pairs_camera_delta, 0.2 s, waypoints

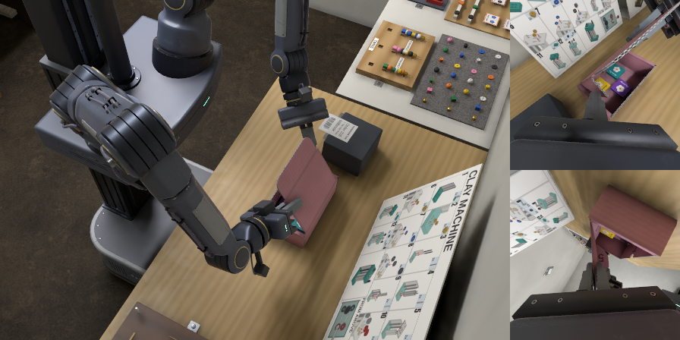R 87 74 1149, 63 -38 68, -73 0 68, 6. L 139 -42 1246, 26 95 17, -96 26 2, 0. Base. Camera 1896, 0 -56 -83

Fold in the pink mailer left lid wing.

R: position x=-8 y=+2 z=+13 rotation rx=-4.7 ry=+7.0 rz=-4.7 grip=-6 | L: position x=-5 y=+2 z=+10 rotation rx=-0.1 ry=+0.0 rz=+0.1 grip=+1 | base forward=+0 left=+0 turn_left=+0.0
